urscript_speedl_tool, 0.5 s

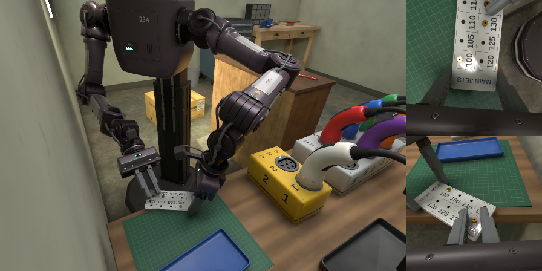R -118 460 407, 50 47 -73, -82 0 -57, 16. L -8 469 394, -34 94 1, 2 0 100, 63. Camera 484, 2 55 83, 100 -4 0

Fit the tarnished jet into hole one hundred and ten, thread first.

speedl(in_tool([0.000, 0.000, 0.000, 0.00, 0.01, 0.00]), a=5) # right
rq_move(255) # right
speedl(in_tool([0.000, 0.000, 0.000, 0.00, 0.00, 0.00]), a=5) # left
rq_move(131) # left
